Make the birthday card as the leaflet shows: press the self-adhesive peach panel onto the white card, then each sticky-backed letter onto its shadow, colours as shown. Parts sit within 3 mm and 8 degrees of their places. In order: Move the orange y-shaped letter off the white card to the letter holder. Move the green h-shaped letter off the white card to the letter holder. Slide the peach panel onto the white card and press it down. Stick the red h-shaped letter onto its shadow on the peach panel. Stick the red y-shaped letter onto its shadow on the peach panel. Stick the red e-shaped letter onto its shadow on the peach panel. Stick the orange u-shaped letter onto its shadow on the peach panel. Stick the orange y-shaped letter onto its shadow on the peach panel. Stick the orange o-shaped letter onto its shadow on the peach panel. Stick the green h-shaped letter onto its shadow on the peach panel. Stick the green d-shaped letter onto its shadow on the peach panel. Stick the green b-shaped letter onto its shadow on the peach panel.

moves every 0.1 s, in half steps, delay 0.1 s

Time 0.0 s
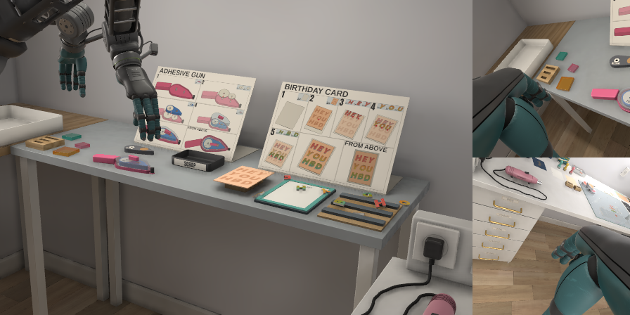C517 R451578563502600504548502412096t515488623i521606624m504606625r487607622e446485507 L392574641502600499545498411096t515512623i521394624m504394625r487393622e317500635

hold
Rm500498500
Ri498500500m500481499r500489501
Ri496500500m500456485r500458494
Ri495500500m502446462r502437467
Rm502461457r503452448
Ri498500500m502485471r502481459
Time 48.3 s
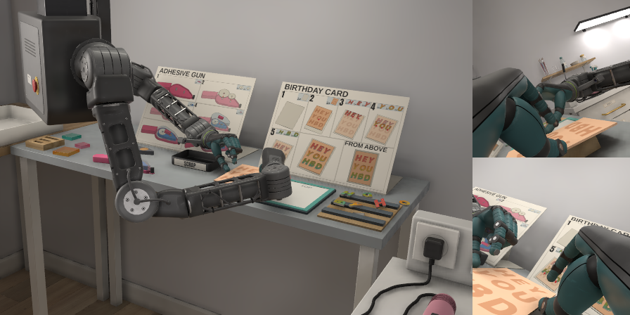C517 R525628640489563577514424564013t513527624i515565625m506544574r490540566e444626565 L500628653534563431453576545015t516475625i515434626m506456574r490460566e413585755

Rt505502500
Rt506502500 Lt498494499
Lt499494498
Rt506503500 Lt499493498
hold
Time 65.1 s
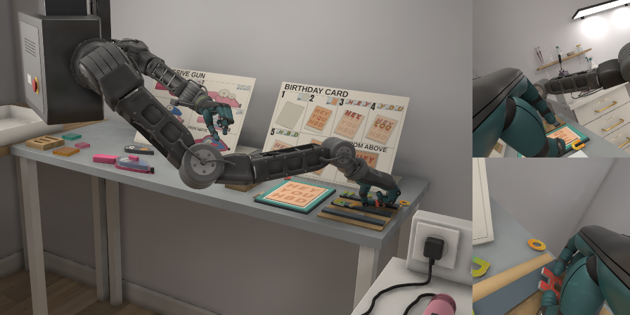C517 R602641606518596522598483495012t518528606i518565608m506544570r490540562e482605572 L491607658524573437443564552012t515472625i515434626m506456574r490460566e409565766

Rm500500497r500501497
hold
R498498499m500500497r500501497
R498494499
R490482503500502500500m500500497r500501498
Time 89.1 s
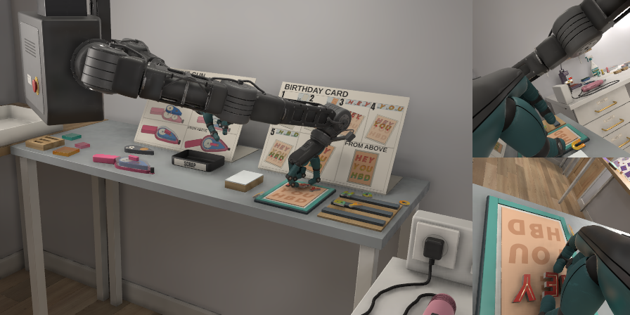C517 R552638636499600501411499455020t517522607i517571608m506544567r490542559e501572605 L491607658524573437443564552012t515472625i515434626m506456574r490460566e409565766

R500508500
hold
R500502500
hold
hold
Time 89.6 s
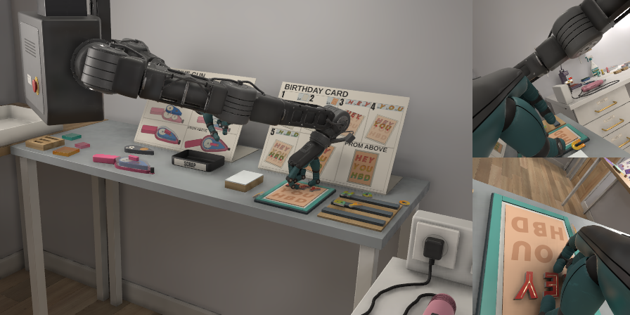C517 R552640636499600501412499453020t517522607i517571608m506544567r490542559e501572606 L491607658524573437443564552012t515472625i515434626m506456574r490460566e409565766

Ri500497499
Rt500501500i500499500
Rt500499500i500501500
Rt500496500i500503500
R500500500t499494500i500506500
Ri499506500m500500503r500499503
Rm500500505r500499505
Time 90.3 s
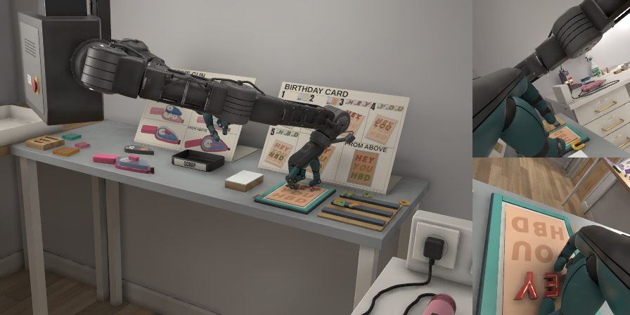C517 R552640636499600501412499453027t516518607i517576608m506544567r490542559e501572606 L491607658524573437443564552012t515472625i515434626m506456574r490460566e409565766

Rm500500506r500499505
Rr500499504
hold
Rm500500501
R500498500
R500496500
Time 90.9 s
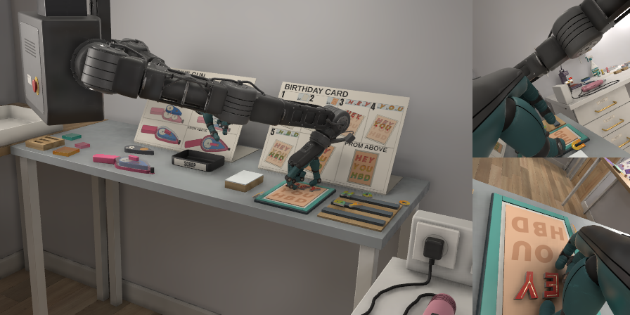C517 R552640636499600501412499453029t516516607i516578608m506544574r490540566e501572606 L491607658524573437443564552012t515472625i515434626m506456574r490460566e409565766

R500492500
R496488499499500502500e505486493
R482488491495500507500e508476484
R471490482492500514500e508472484
R469500481493500517500e504480491
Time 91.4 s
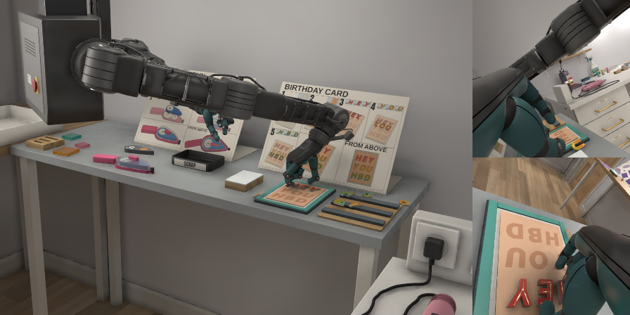C517 R550637635495600498412495453029t516516607i516578608m506544574r490540566e502570604 L492607658524573437443564552012t515472625i515434626m506456574r490460566e409565766

R475504486495500513500e503490497
R486508492e503498499 L500500500
R494510498
R498508499
R498508499
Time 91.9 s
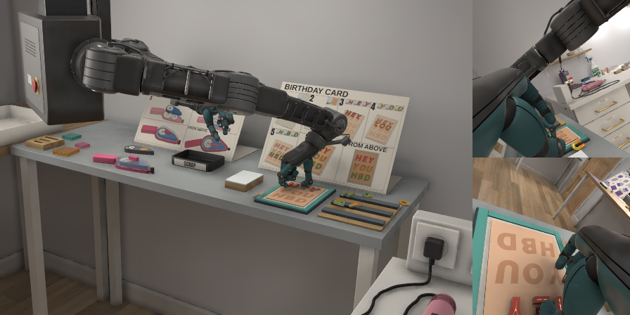C517 R546638633488599495413488453029t515517607i516578608m506544574r490540566e503567602 L492607658524573437443564552012t515472625i515434626m506456574r490460566e409565766

hold
Rt501498501
Rt502503500i501496500
R497502501
R494496500497500501500t501503500i500499500
R482484497494490500500t501503500i500498499
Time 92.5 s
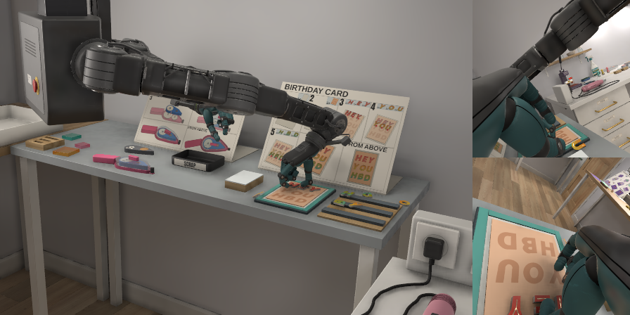C517 R546638633489599495413488453025t516519606i517575608m506544574r490540566e503567602 L492607658524573437443564552012t515472625i515434626m506456574r490460566e409565766

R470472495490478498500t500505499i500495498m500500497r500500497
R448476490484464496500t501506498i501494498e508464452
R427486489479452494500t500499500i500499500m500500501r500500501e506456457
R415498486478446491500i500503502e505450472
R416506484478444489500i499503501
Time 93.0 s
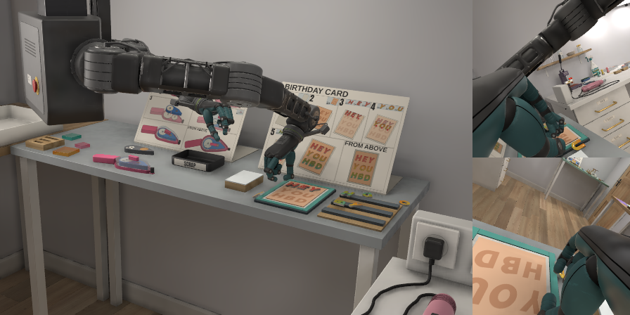C517 R533633630498598480430484430019t517523606i517571607m506543573r490540565e505559592 L492607658524573437443564552012t515472625i515434626m506456574r490460566e409565766

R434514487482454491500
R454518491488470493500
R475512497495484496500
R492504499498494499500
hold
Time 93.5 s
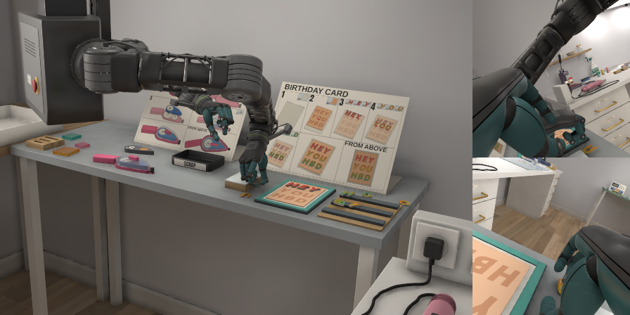C517 R520636627513594470453480414022t516521606i517573607m506544574r490540566e505555590 L491607658524573437443564552012t515472625i515434626m506456574r490460566e409565766

hold
R496498500506512502500t500501500
R492494499513526505500t500503500i500498500
R487494495519544505500t500501500i500500501
R481498495524556505500t500502500i500498500e494498444
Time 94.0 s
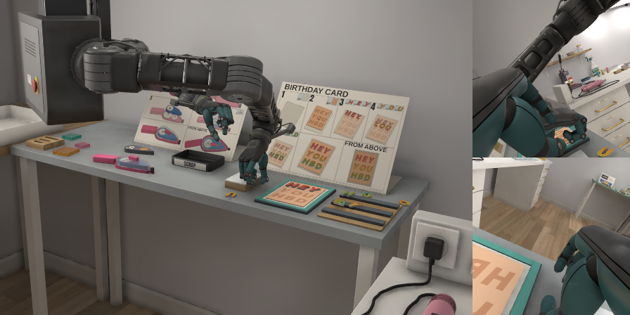C517 R519635627507596474442483420020t516523606i517572607m506544574r490540566e505555587 L491607658524573437443564552012t515472625i515434626m506456574r490460566e409565766

R474500494527564502500t500499500i500499500
R474498496524568499500t500501500i500497499
R474502494520570499500t500499500i500499500
R476502495516570498500t501500500
R474504494512570496500e475502428
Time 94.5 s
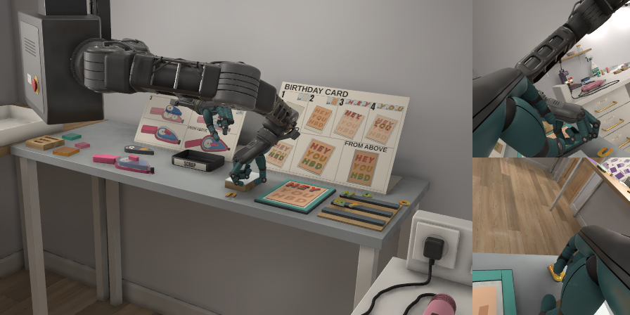C517 R512635626498600494406496466019t516523606i517570607m506544574r490540566e502556569 L491607658524573437443564552012t515472625i515434626m506456574r490460566e409565766

R474504494508568497500e470496428
R476506495505566498500e471498437
R478508496503562499500t499500500
R483508495503548499500
R488508497503534499500
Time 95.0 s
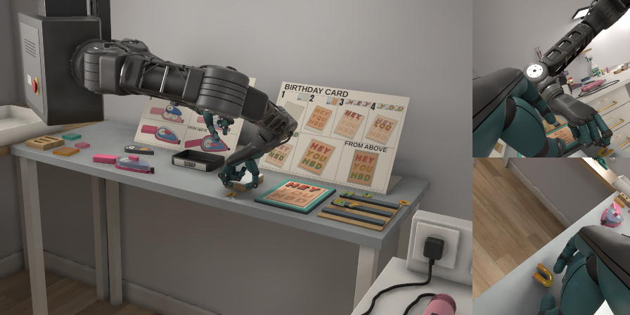C517 R506637625499600499403500525019t517523606i517570608m506544574r490540566e495556551 L491607658524573437443564552012t515472625i515434626m506456574r490460566e409565766

R494506498500518500500
hold
R500500500
hold
R498502499
R487510501500502500500
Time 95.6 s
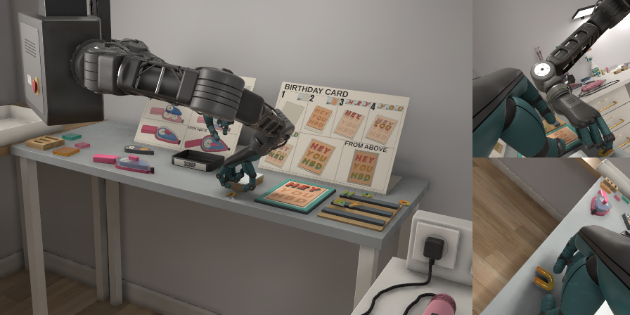C517 R505638624500600500407500536019t516523606i517570608m506544574r490540566e492557547 L492607658524573437443564552012t515472625i515434626m506456574r490460566e409565766

R476518501500504500500
R481520499500504500500
R494518500
R502514501
R501508503
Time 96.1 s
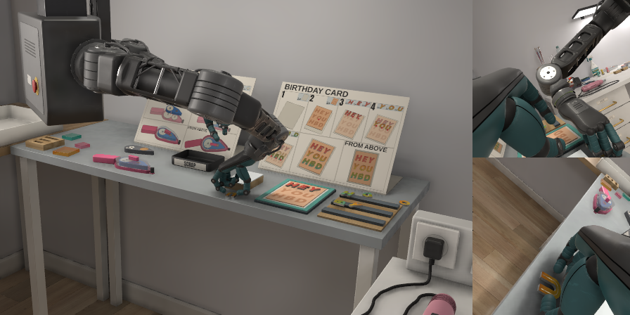C517 R502642624500600499407500538019t516523606i517570608m506544574r490540566e491558546 L491607658524573437443564552012t515472625i515434626m506456574r490460566e409565766

R500504500
Ri500501500
hold
Ri500501501
Rt501505500i500496501
hold
Ri501495500
